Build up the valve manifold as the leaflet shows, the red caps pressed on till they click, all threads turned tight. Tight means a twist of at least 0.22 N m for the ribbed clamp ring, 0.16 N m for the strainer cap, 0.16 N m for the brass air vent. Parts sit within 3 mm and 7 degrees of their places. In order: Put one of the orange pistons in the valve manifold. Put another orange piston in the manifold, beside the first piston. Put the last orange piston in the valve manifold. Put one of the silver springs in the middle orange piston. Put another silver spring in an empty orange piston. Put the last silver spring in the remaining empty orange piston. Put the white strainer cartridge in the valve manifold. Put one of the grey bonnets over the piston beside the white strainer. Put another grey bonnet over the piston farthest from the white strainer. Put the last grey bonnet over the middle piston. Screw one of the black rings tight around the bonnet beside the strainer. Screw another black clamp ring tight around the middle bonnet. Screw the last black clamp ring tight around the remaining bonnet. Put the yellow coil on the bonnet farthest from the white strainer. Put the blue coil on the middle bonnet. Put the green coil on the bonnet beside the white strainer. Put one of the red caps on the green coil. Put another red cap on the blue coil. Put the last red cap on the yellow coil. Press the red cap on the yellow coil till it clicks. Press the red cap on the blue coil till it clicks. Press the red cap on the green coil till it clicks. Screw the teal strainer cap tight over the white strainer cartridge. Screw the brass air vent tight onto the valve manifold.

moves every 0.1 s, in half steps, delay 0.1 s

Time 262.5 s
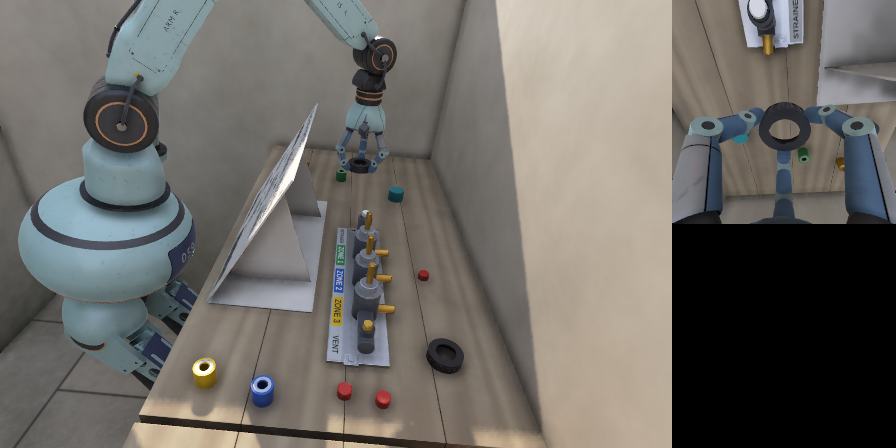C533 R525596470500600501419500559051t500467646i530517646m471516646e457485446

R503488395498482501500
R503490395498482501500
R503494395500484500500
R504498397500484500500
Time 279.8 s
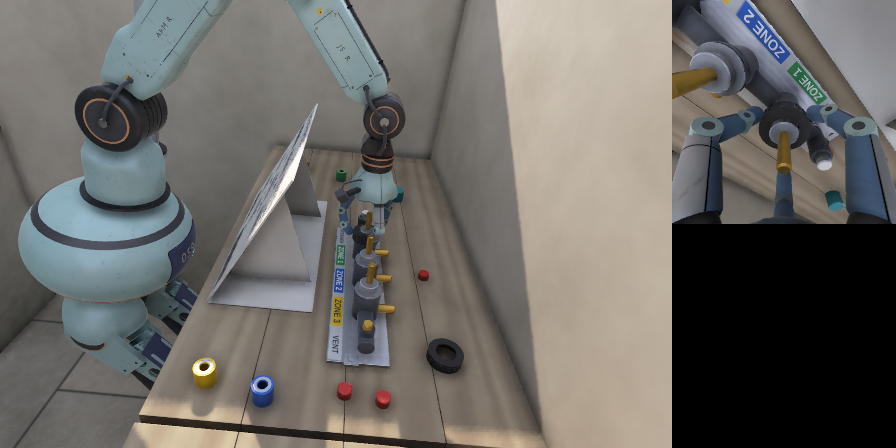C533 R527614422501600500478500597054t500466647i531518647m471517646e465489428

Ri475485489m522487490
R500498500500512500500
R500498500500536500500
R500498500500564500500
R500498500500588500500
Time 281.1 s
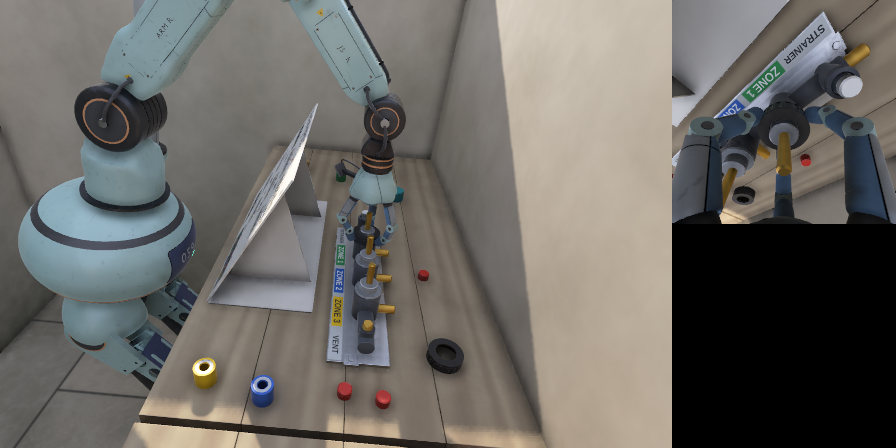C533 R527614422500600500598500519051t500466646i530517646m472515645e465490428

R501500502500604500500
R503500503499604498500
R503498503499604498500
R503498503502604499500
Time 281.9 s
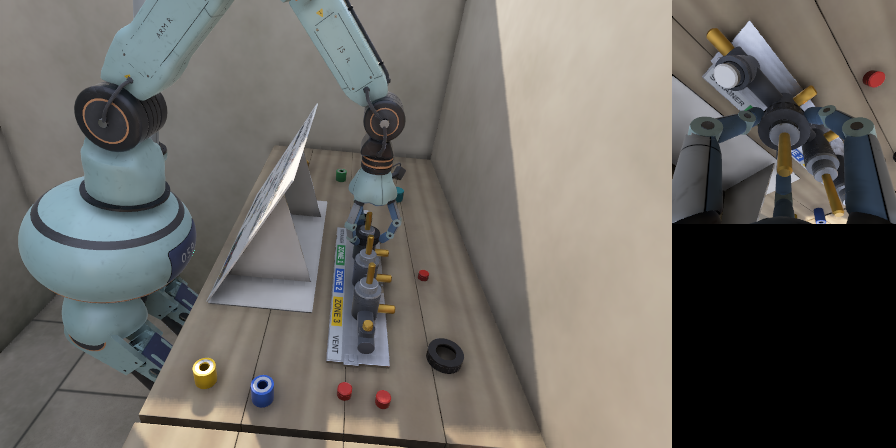C533 R526615422500600500521500402051t500467646i529518646m471516646e465490428

R504500500500604500500
R504498500499604498500i478484490m523489491
R504500500499604498500
R504500500499604498500
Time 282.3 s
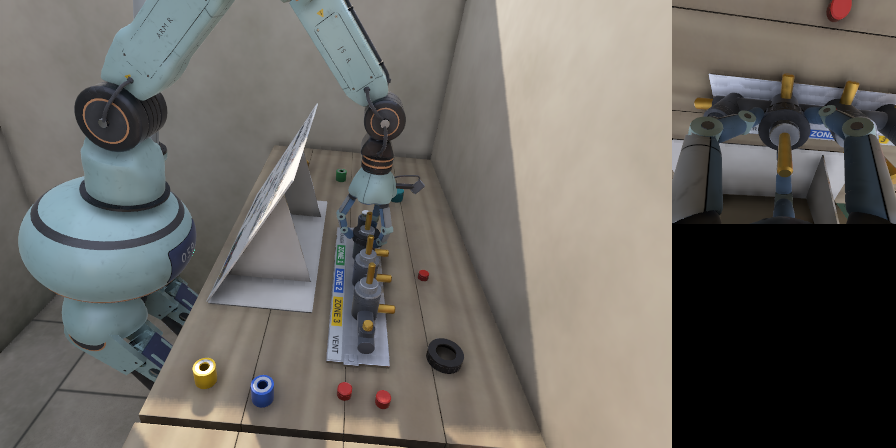C533 R526615422500600500446500416051t500467646i530518646m471516646e465490429

R504498499499598498500
R504498499500586500500
R504500499500560500500
R502500499499528498500
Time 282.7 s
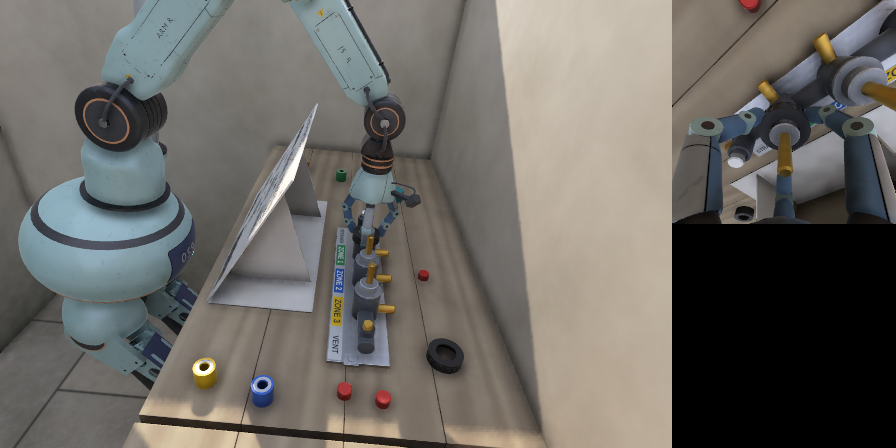C533 R527615422500600500404500472051t500467646i530518646m472517646e466490429

hold
hold
Rt500514496i482488493m517491494
R502498499500496500500t500505499i494496498m506497498
Rt500499500i501500500m499500500
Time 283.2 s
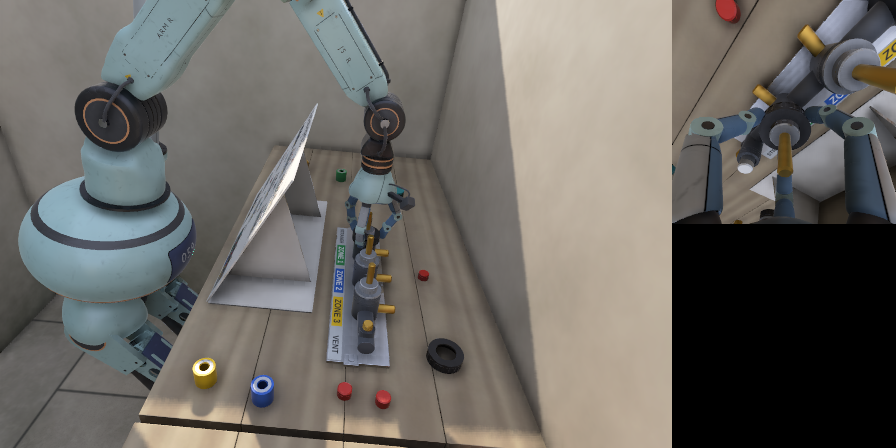C533 R527615422500600500401500484051t500467646i530518646m472517646e466490429

R501500497500494500500t500497500i502501500m497502500
R501500497499478498500t500496500i503501500m497502500
R502500499500458500500
R500500500500430500500
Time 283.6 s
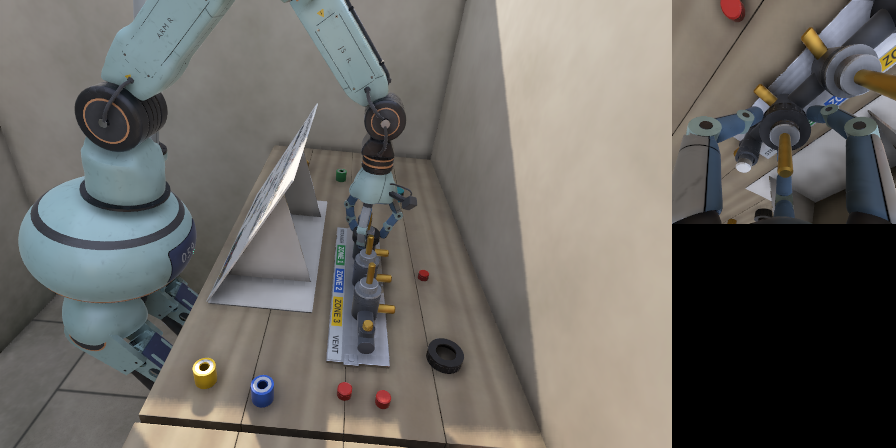C533 R527615422500600499403500476058t500464646i533519646m468518646e465490428

R500500500500408500500
R500500500500396500500
R500500500500396500500
R500500500500396500500
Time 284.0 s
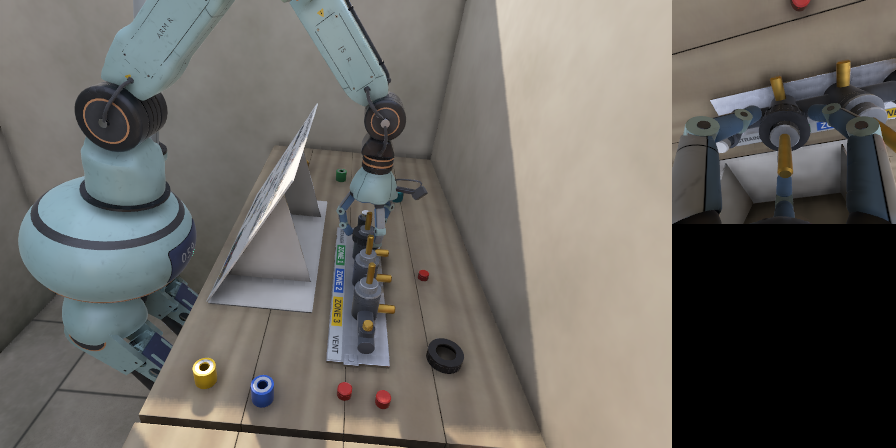C533 R527614422500600499436500424061t500463646i534520646m467519646e465490429

R500500500500394500500
R500500500500396500500
R500500500500394500500
R500500500501394502500
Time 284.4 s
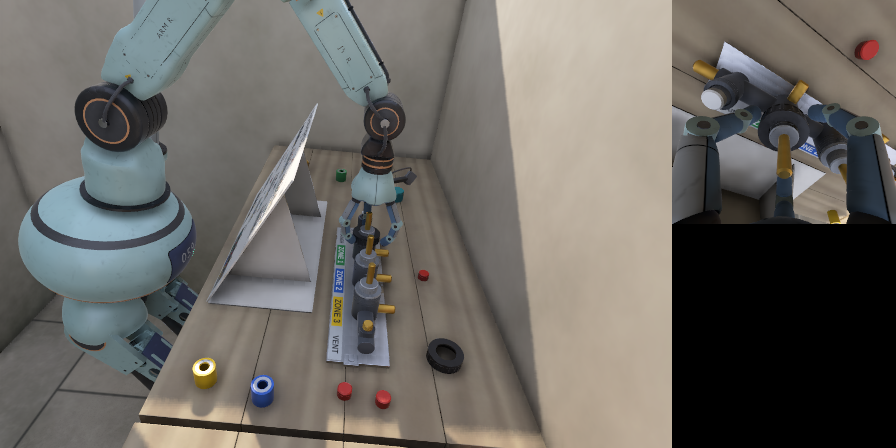C533 R527615422501600499508499400061t500463646i534520646m467520646e465490429

R500500500501396502500
R500500500500396500500t500499500m499500500
R500500500500394500500
R500500500500396500500t500498500
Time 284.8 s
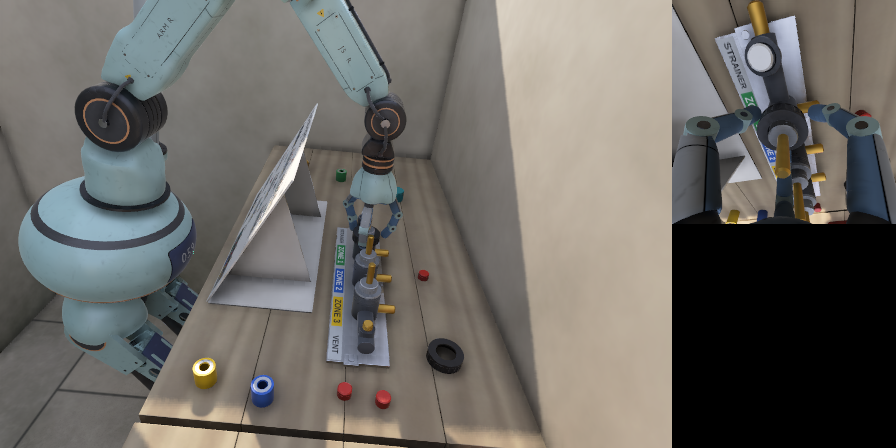C533 R527615422500600500576500435061t500462646i534520646m467520646e465490428

R500500500500396500500
R500500500500396500500m499500500
R500500500500396500500m499500501
R500500500500396500500
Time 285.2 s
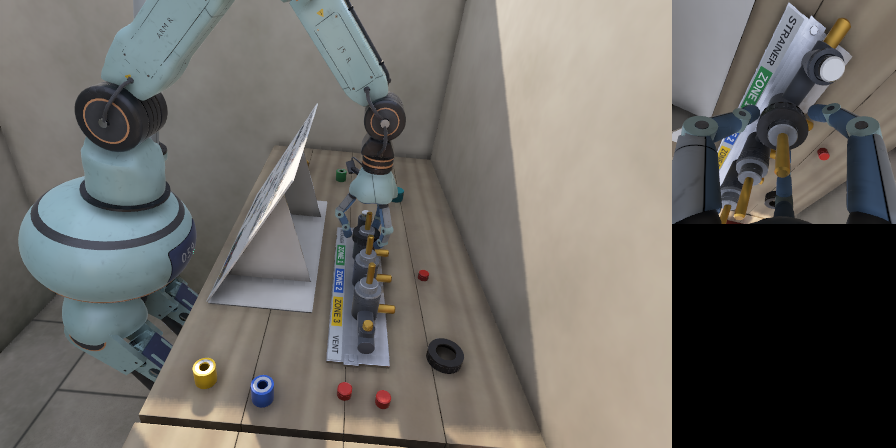C533 R527615422501600500600499508062t500461646i534520646m467520646e465490428

R500500500500396500500
R500500500500396500500t500500501
R500500500500396500500
R500500500500394500500
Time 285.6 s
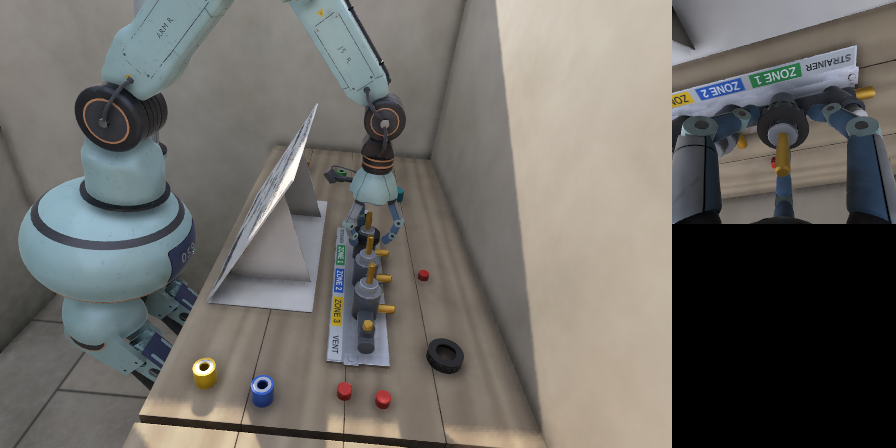C533 R527615422501600500566500576063t500460646i534520646m466520647e465490428

R500500500500398500500
R500500500500408500500
R500500500500426500500
R500500500499456498500
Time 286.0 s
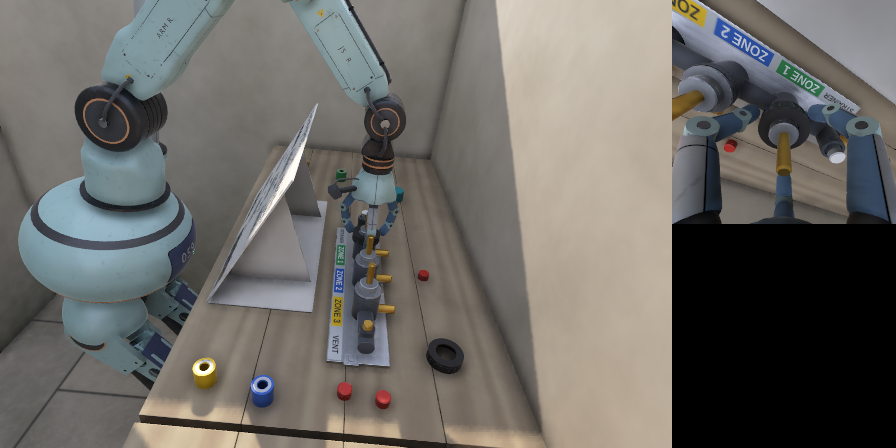C533 R527615422500600500497500600063t500460647i534520646m466520647e466490428

hold
R500500500498498501500
hold
hold
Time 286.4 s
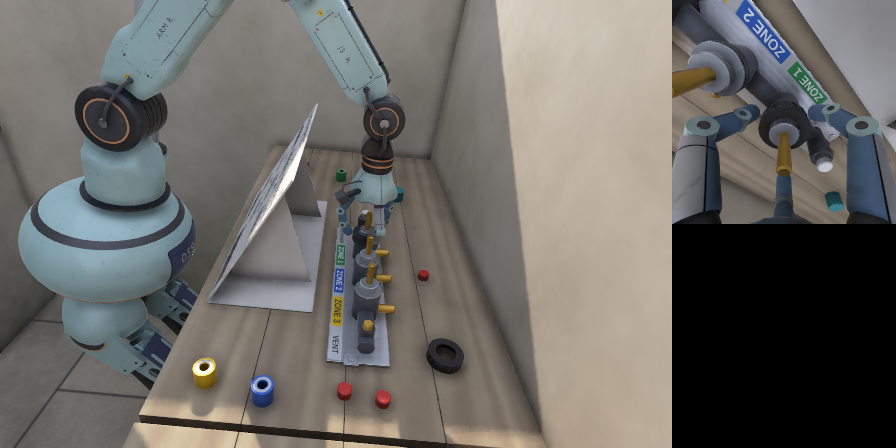C533 R527615422501600500477501597063t500460647i534520646m466520647e465490428

Rt500506500i496498500m505497500
hold
Rt500506500i496498500
Rt500503499i496498499m504498499
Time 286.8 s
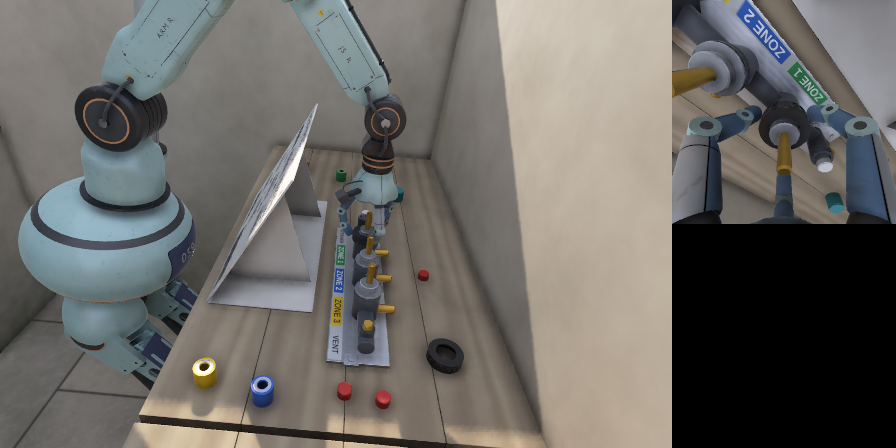C533 R527615422500600499477501597057t500464647i532519647m469518647e466490429

Rt500511497i487492496m512493496
Rt500518493i478487491m521488491
R500500500502504499500t500520492i475485489m524487489
R500500500502526499500m523487490
R500498500500550500500t500519493m522487490
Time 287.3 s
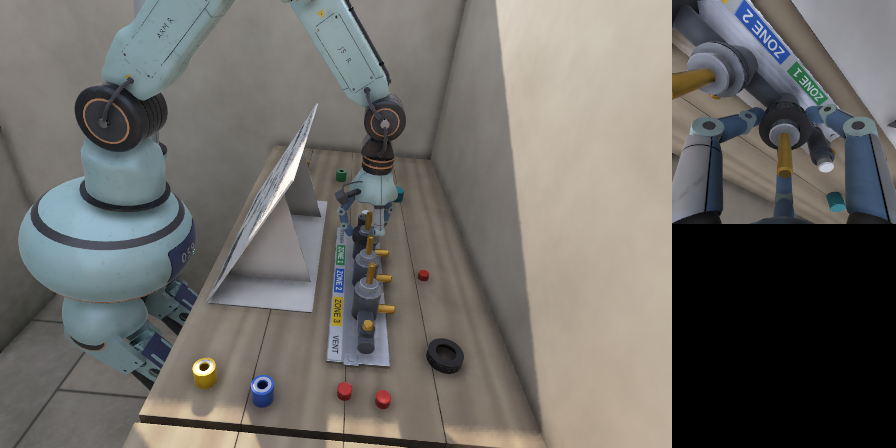C533 R527615422501600500481500598051t500467646i531517646m472516646e466490428

R501498502500576500500
R499498503500594500500i475487490
R499498503500604500500
R501498502500604500500
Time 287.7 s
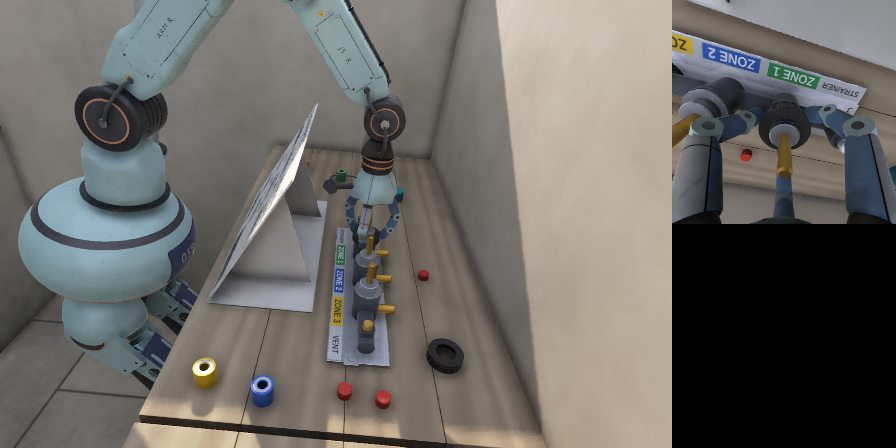C533 R527615422500600500539500592051t500467646i531517646m472516646e466490428

R501500502500606500500
R501500502500606500500
R501498502500606500500
R501498502500604500500
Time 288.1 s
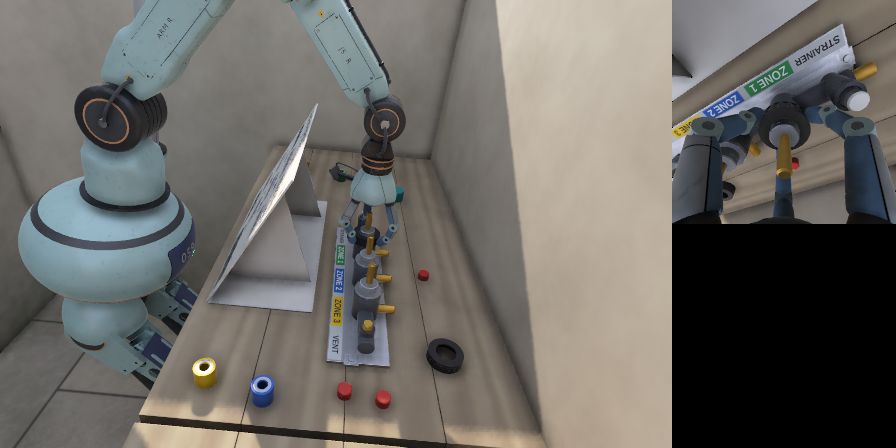C533 R527615422500600500593500537051t500467646i530517646m471515646e466490428

R501500504499602498500
R503498503499604498500
R503498503502606499500i477486490m524489490
R503500501502606499500
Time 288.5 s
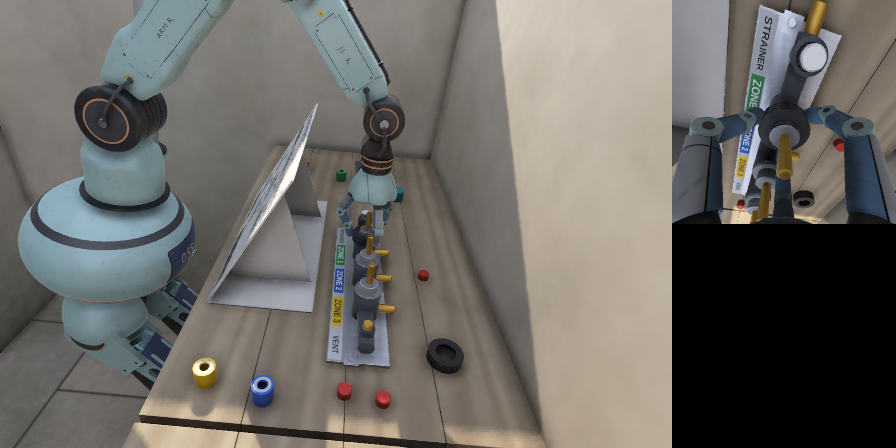C533 R526615422500600499593500462051t500467646i529518646m471515646e466490429

R503498501500604500500
R503498501500606500500
R504500500499604498500
R504498500499604498500
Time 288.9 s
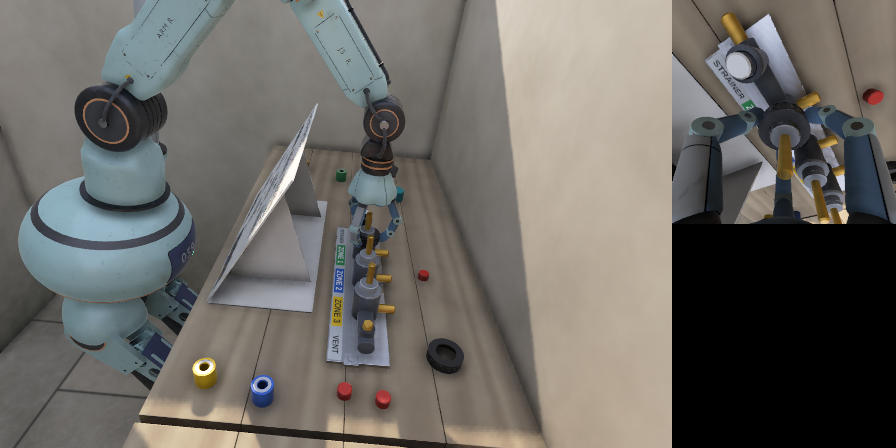C533 R526615422500600500539500408051t500467646i530517646m471516646e466490428

R504498500500604500500
R504500500500604500500
R504498500499606498500
R504498500499602498500
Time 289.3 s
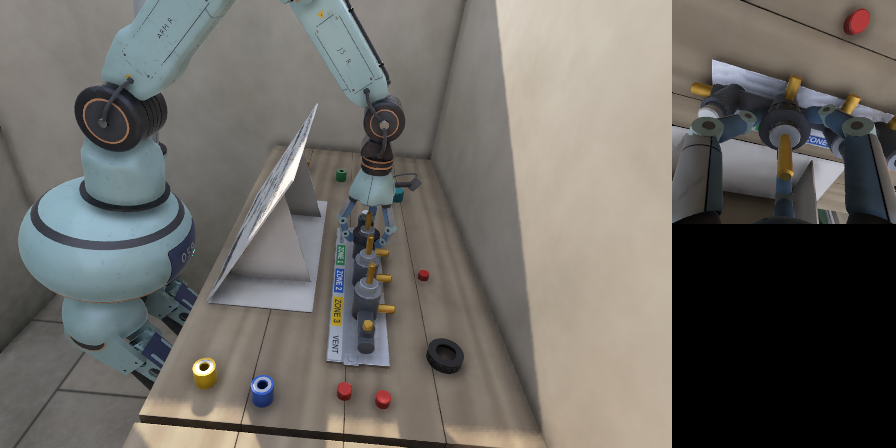C533 R526615422500600500464500407051t500467646i531516646m472518646e466490428

R504498499500592500500i474490490m521484490
R504498499500576500500
R504498499499546498500i472493490m519481490
R502498499500518500500i472496490m517476490
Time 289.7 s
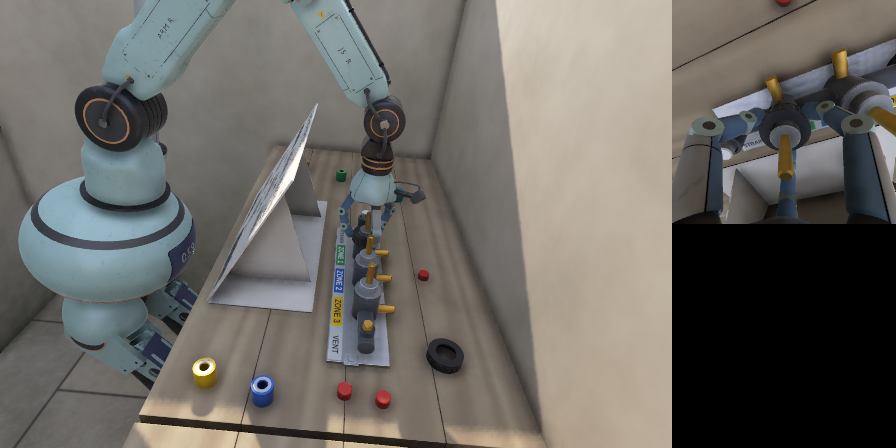C533 R527615422500600500417500445051t500468646i532511646m476524646e466490428

Rt500517494i472499490m515474490
Ri472500490m514473490
Rt500513496i479497493m513481493
Rt500504499i493500499m504494499
R500498500499502498500t500499500i501500500m500501500
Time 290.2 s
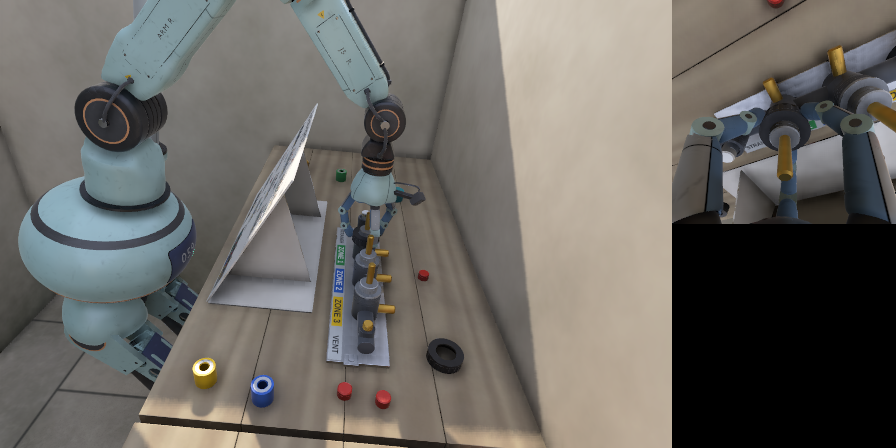C533 R527615422500600500416500446051t500468646i532511646m475524646e466490428

Rt500497500i503502500m498501500
R500494500t500495500i504503500m496501500
R500478500t500488500i508509500m488502500
R500460500i506509500m486499500
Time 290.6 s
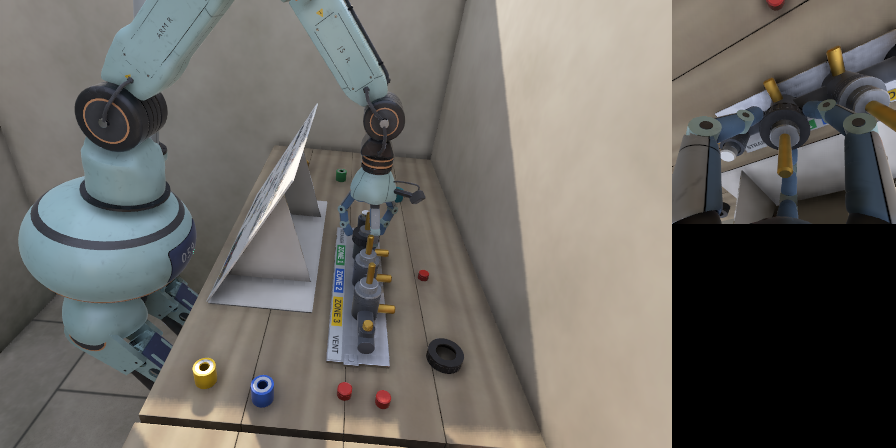C533 R527614422501600500415501447059t500464646i535513646m472526646e465490428

R500446504t500493500i504508500m490498500
R501438508501496502500i501504500m495497500
R503438525501484502500m499498500
R505442545500472500500
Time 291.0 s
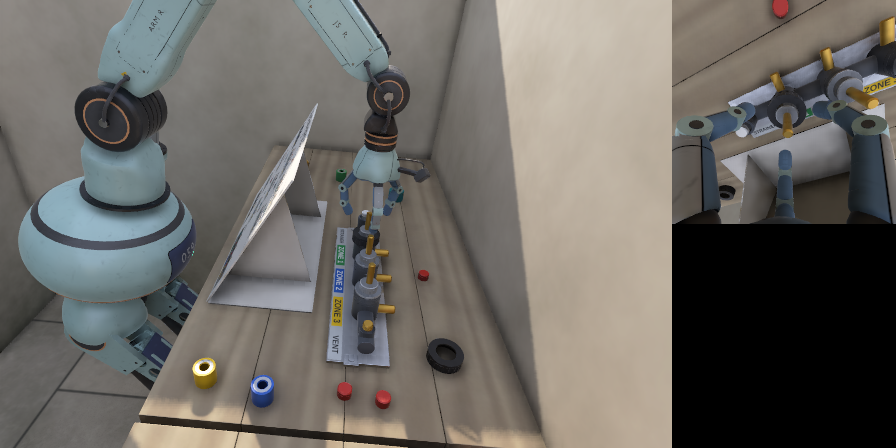C533 R527602424501600500417501445075t500455646i540522646m461524646e459485429

R505454571500456500500i499501500m500499500
R502470590501444502500
R500486601501436502500
R498498602500434500500
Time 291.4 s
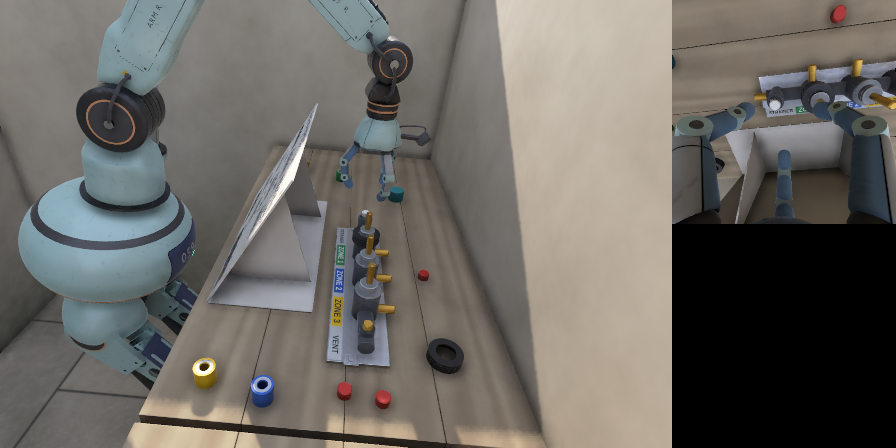C533 R528593440500600500441500419075t500455646i539523646m460523646e455482434

R492510603500434500500
R489516601502436499500
R485522601503436501500
R480526601501434502500
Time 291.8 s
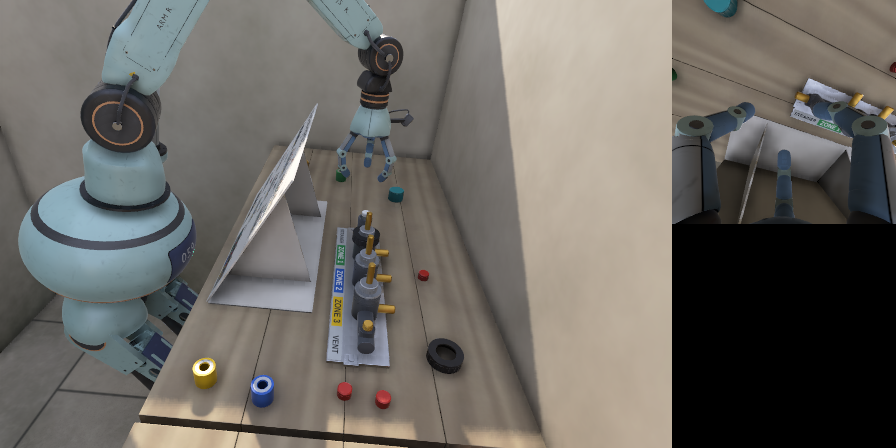C533 R526595463501600500487500401075t500455646i539523646m460523646e456483441

R475530598502434499500
R469534599502434499500
R463534595502436499500
R456534593503434501500
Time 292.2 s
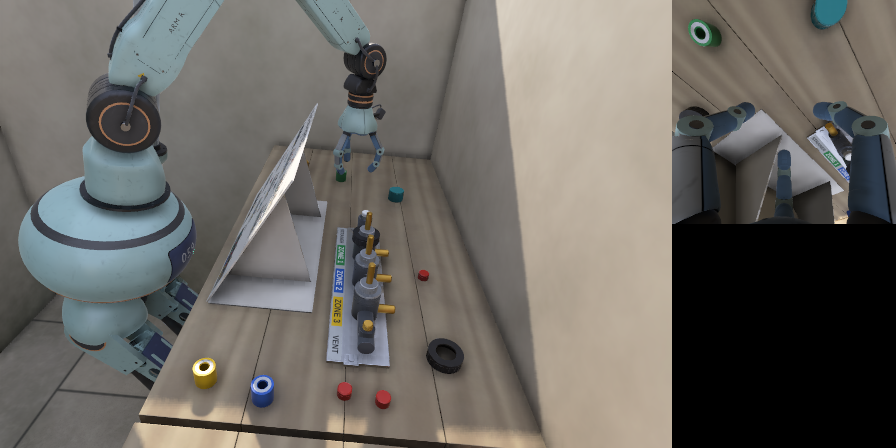C533 R520602484501600499536499407075t500455646i539523646m460523646e458486450

R444534587501434502500
R433536579500434500500
R420536564502434499500
R412536548503434501500
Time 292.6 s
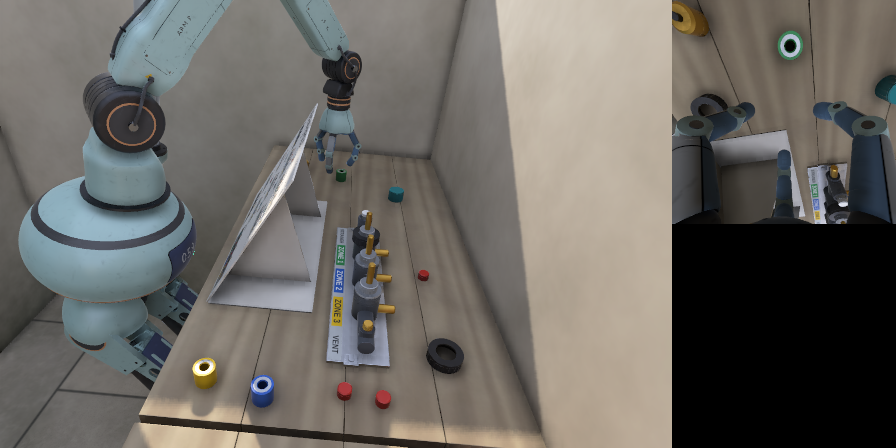C533 R507610503501600499576499435075t500455646i539523646m460523646e458489460

R404534528501436502500
R401532512501436502500
R408528496503440501500
R421526486503450501500
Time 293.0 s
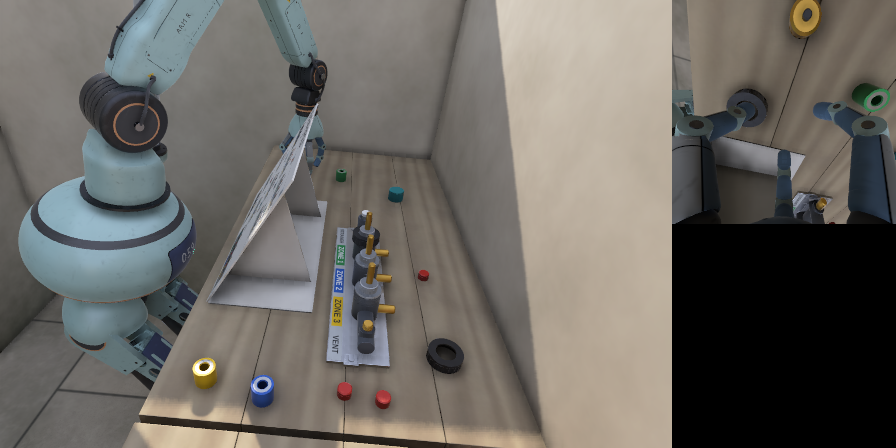C533 R487617508501600500598499479075t500455646i539523646m460523646e453487464

R446522485500466500500
R468518491498478501500
R485510495
R495504498501498502500
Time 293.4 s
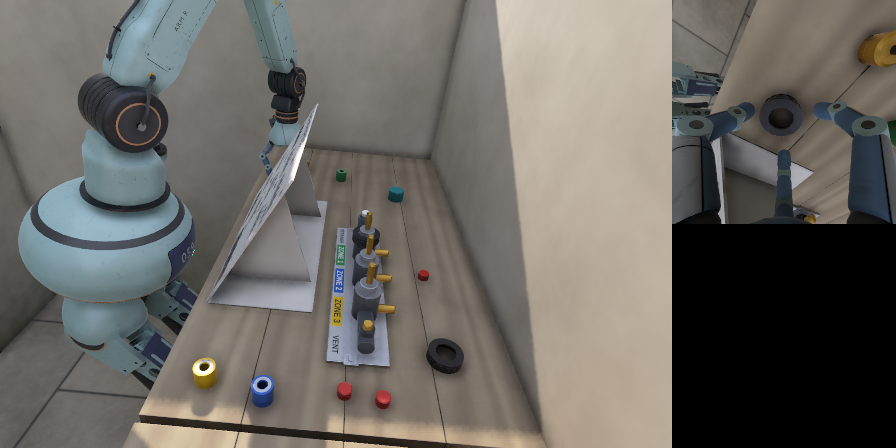C533 R476622506501600500600499503075t500455646i539523646m460523646e450486465

hold
hold
hold
R502506499
R502512499
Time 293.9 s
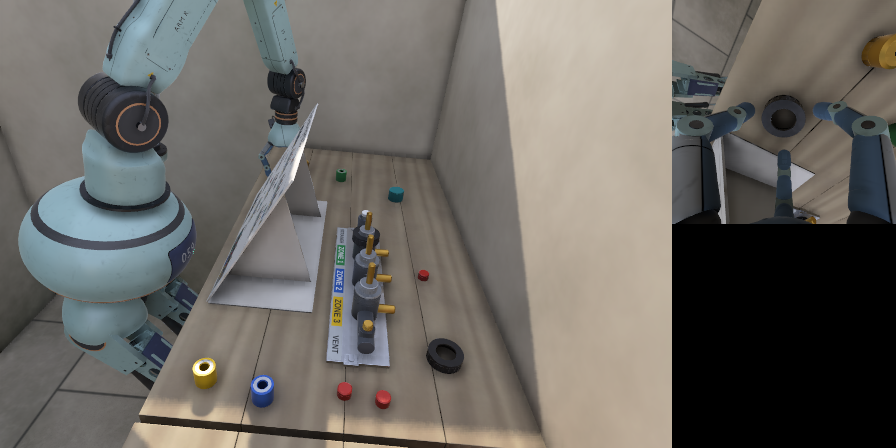C533 R476622506500600500600500503075t500455646i539523646m460523646e450486465

R500520500
R500524500
R500522500
R500514500
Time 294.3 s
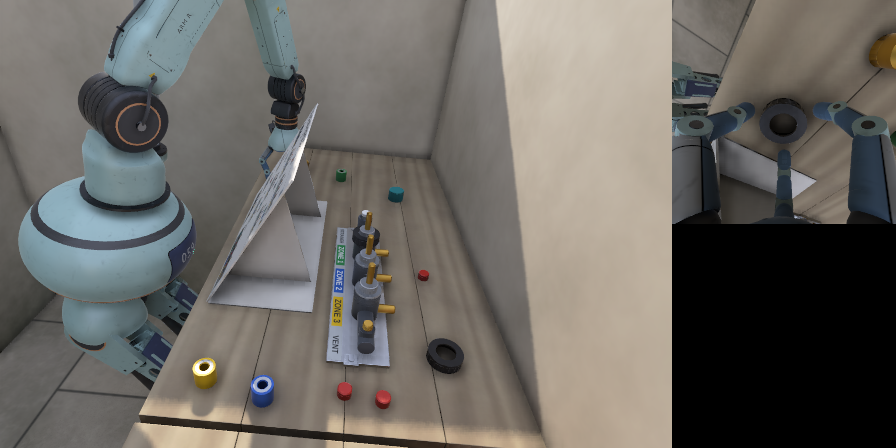C533 R476626506500600500600500502075t500455646i539523646m460523646e452488467

R500506500
hold
hold
hold
Rt500511500i490494500m510494500
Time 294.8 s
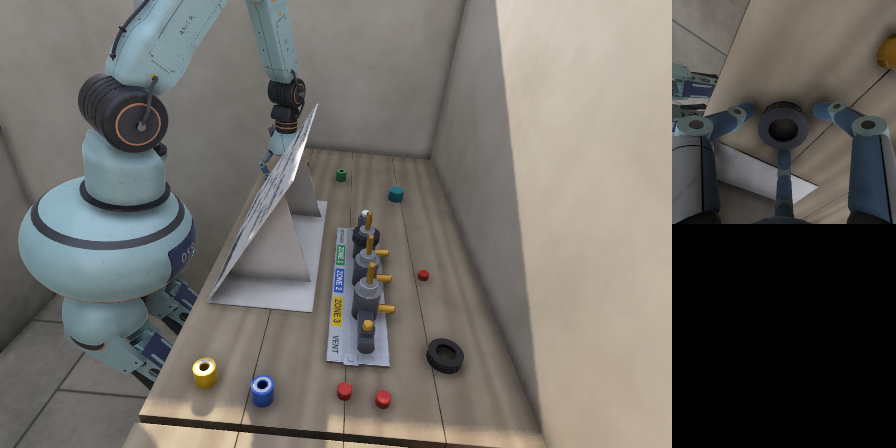C533 R476628506500600500600500502075t500455646i539523646m460523646e453489468

hold
Rt500511500i490494500m510494500
Rt500504499i494497499m506496499
Rt500511497i486492496m514492496
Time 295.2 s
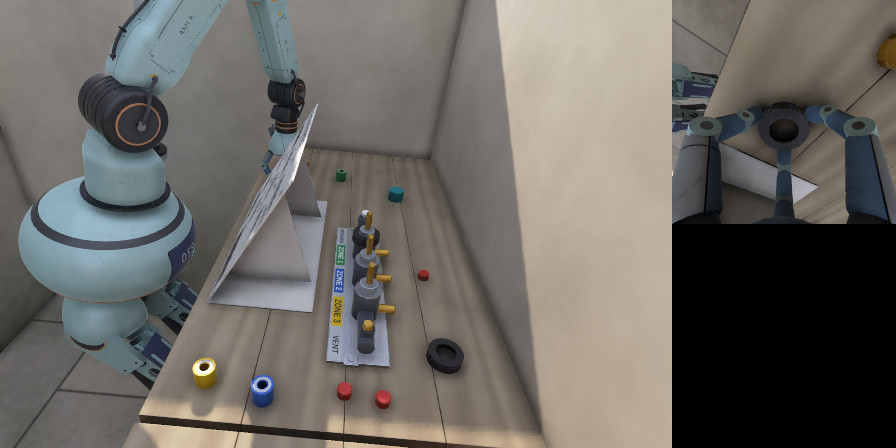C533 R476628506500600500600500502055t500465646i531518646m469518646e453489468

Rt500518494i478487491m522487491
R505494502500498500500t500519494i476486490m524487490
R512480508500492500500
R526466517500484500500
R545456525500474500500
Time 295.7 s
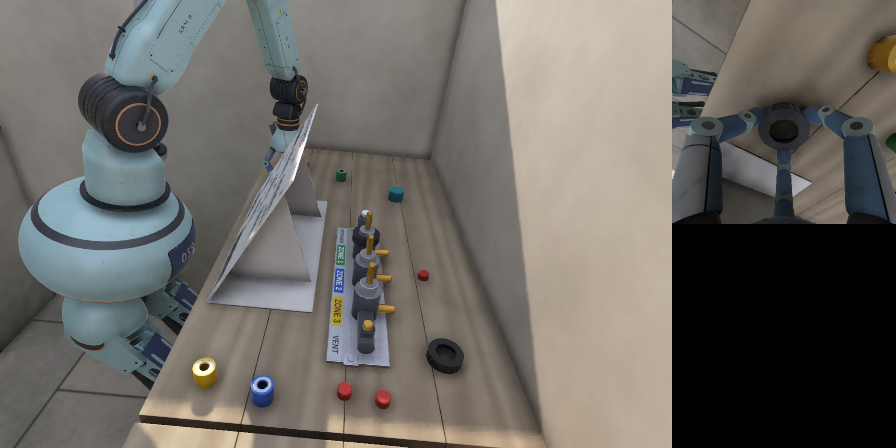C533 R478625507500600500600500507051t500467646i529517646m471517646e453489468

R565450528500466500500
R581446525500460500500
R587444512500456500500
R589440496499456498500
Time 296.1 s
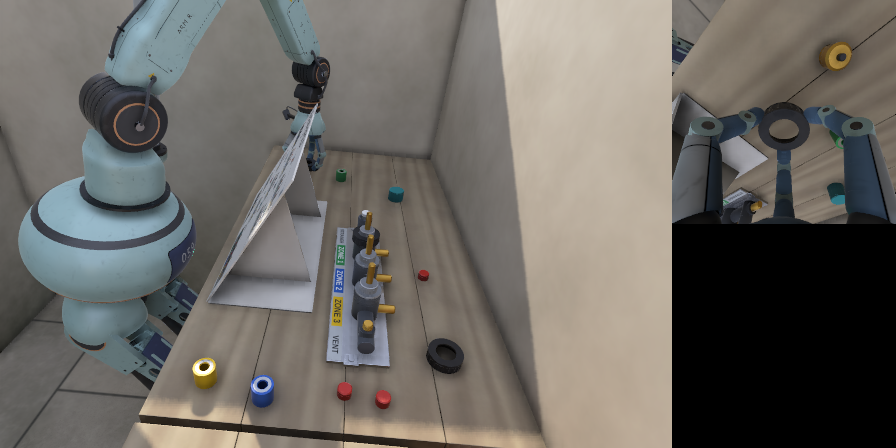C533 R493614512500600500594500533051t500467646i529517646m471517646e453488466

R586438478499456498500
R582438463500454500500
R574440449500454500500
R565442437499454498500
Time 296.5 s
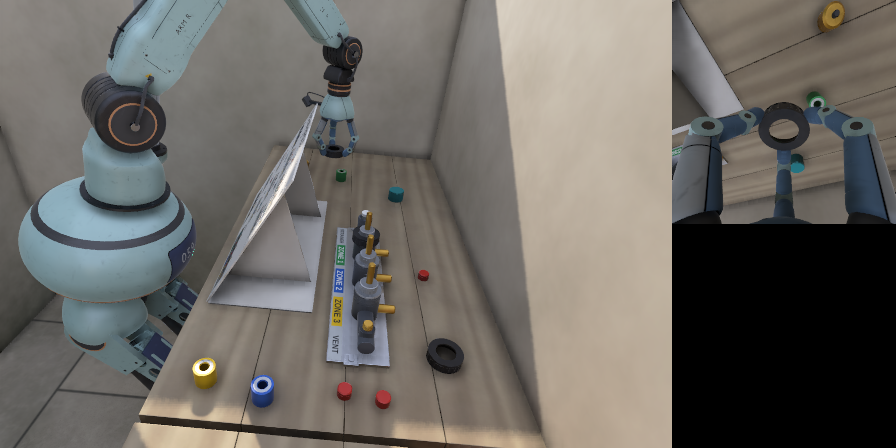C533 R511600506500600500578500562051t500467646i529517646m471517646e456488461

R556448430499456498500
R551452423500454500500
R546460421500454500500
R539470420499456498500
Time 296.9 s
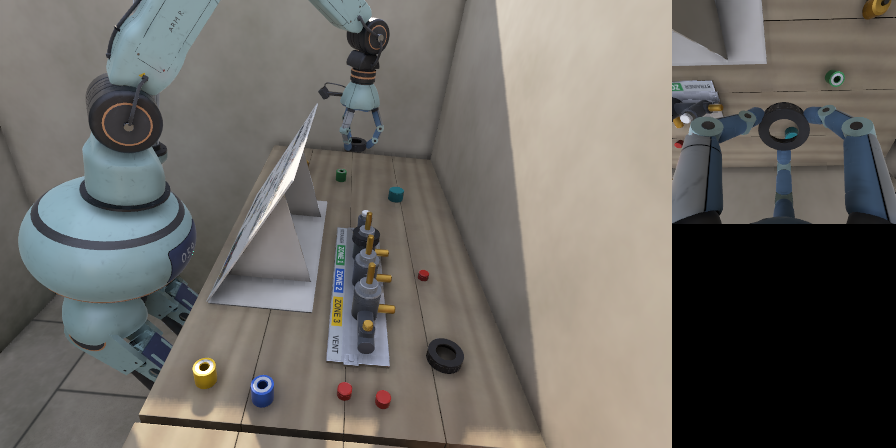C533 R523589490500600501553500585051t500467646i529517646m471517646e456485452

R533476416499456498500
R530484413497454499500
R524490410498454501500
R519492413498456501500
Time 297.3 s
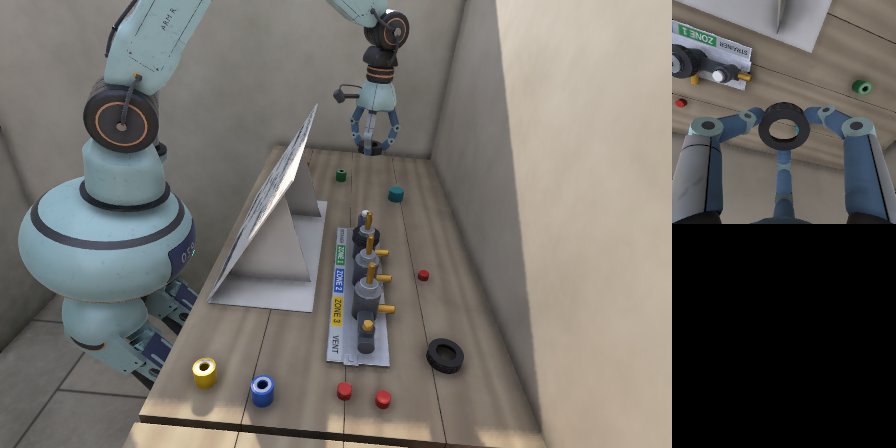C533 R530584471500600500522500598051t500467646i529517646m471517646e456484445

R515496410499456498500
R513500409499454498500
R508502408498454501500
R505502410498456501500
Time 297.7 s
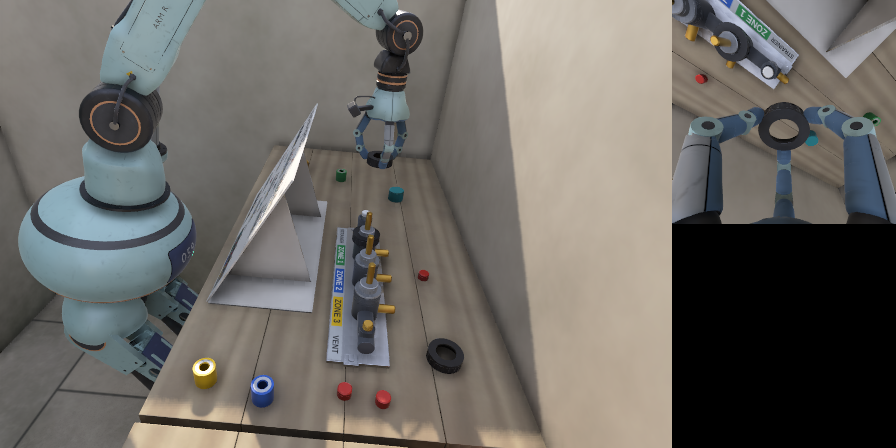C533 R533584451501600500488500599051t500467646i529517646m471517646e455483439

R501504411500456500500
R498506408499454498500
R493510408497454499500
R489512409498454501500
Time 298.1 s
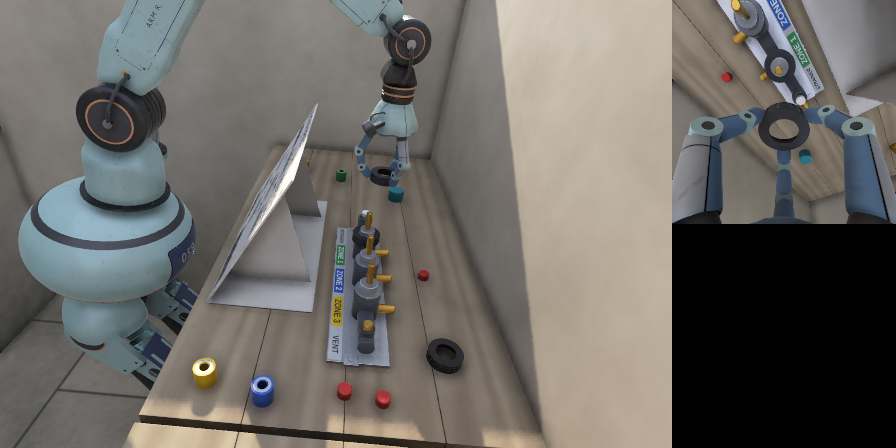C533 R533585432501600500456500590051t500467646i529517646m471517646e455482433

R486516411498454501500
R481520411499456498500
R479524416499458498500
R477530427498462501500
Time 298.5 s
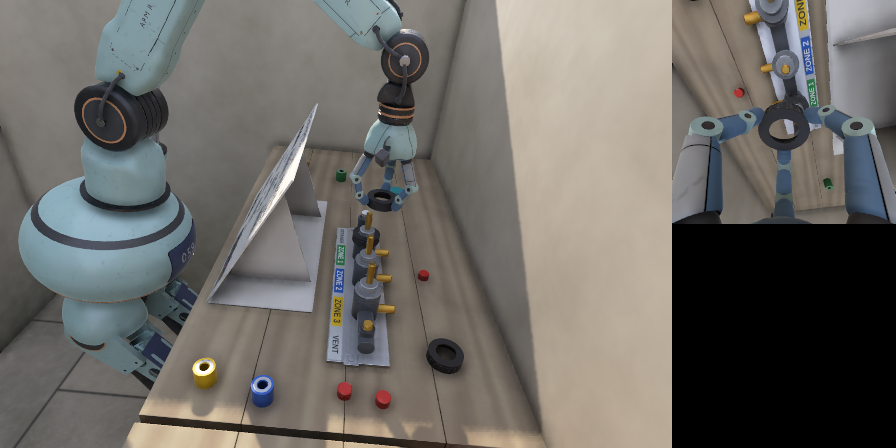C533 R530589412501600500429500570051t500467646i529517646m471517646e455482427

R479542444498470501500
R485554463498480501500
R492562480498488501500
R497562493
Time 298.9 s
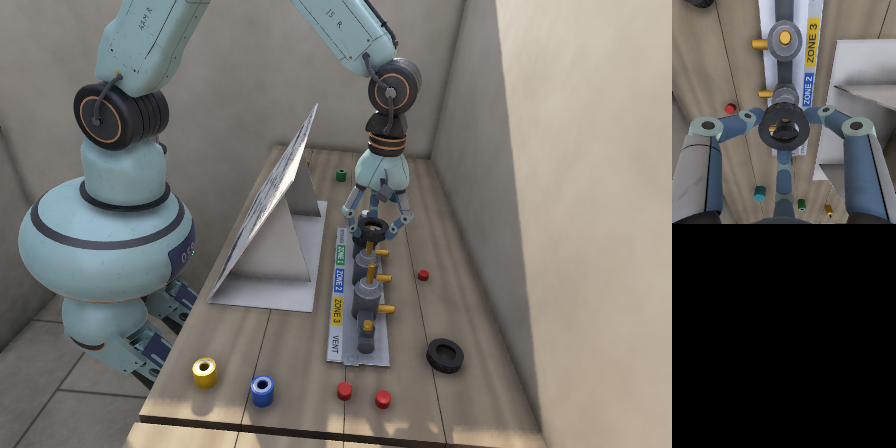C533 R526599401500600500416500555051t500467646i529517646m471517646e457484422

R499550498
R501522502
R501504502
hold
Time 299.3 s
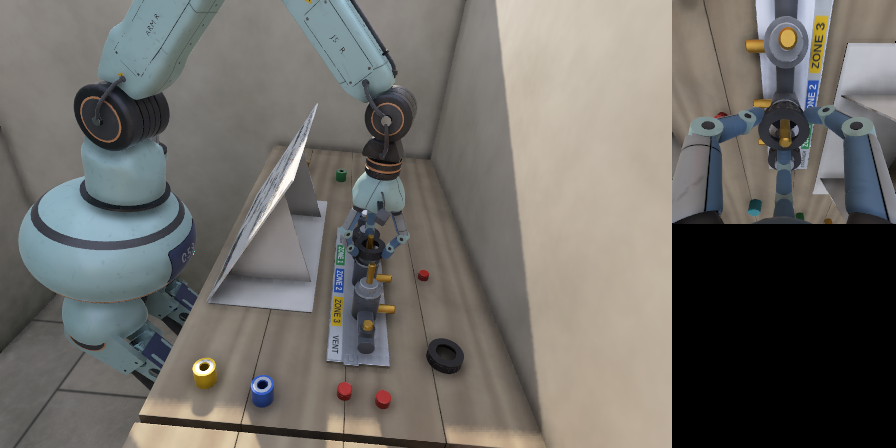C533 R526607401500600500416500554051t500467646i529517646m471517646e462488421

hold
hold
R499504498
R499510498
R501520497
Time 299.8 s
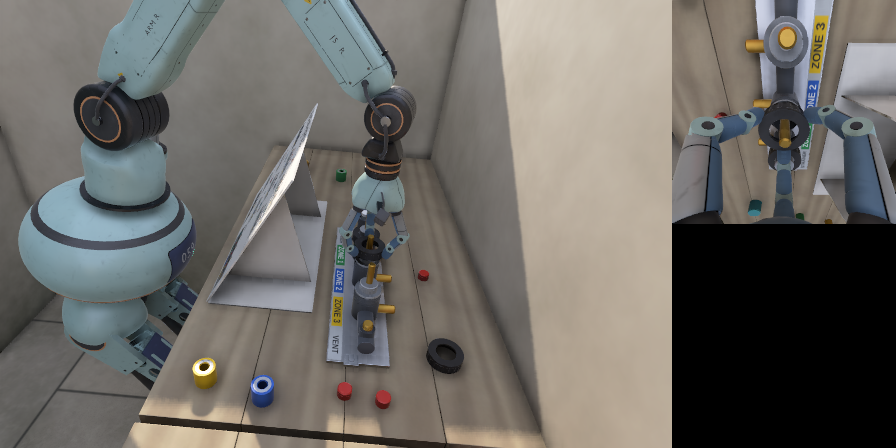C533 R525608401500600499416500554051t500467646i529517646m471517646e462488421

R500526500
R500522500
R500512500
R500506500
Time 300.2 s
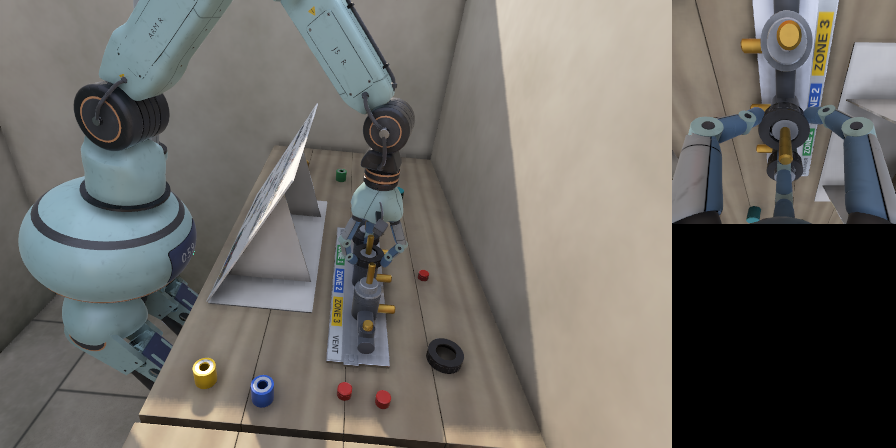C533 R525612400500600499416500554051t500467646i530517646m471517646e464490420

hold
hold
R502502499502526499500
R501502502502554499500
R501502502500580500500
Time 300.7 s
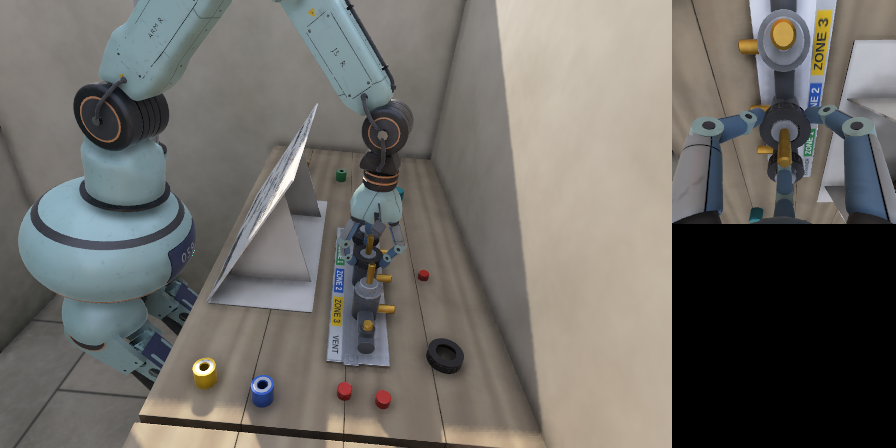C533 R525612400501600500420501560051t500468646i530517646m471518646e464490420

R501502502500598500500
R501502502500608500500
R501504502503610501500
R501504502503610501500t500516494i475487489m523488490
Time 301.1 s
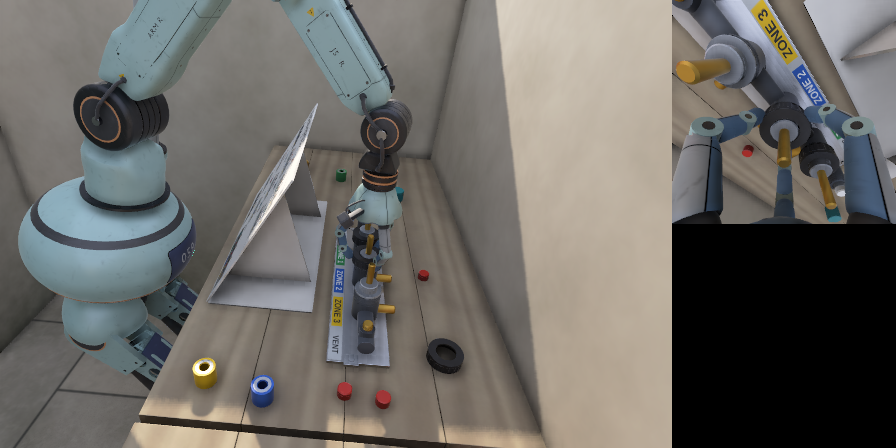C533 R525612400501600499475501597051t500468646i530517646m471518646e464490420

R501504502500608500500
R501504502500610500500
R503504501502610499500
R503504501502610499500
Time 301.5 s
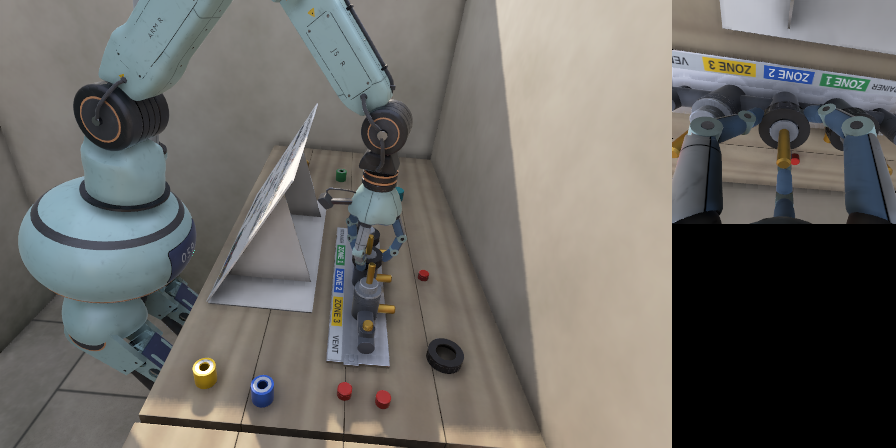C533 R525613400500600499553501585051t500467646i530516646m472517646e465490420

R503504501500610500500i474489489m522488490
R503504501500610500500
R503504501501610497500
R503504501501610497500
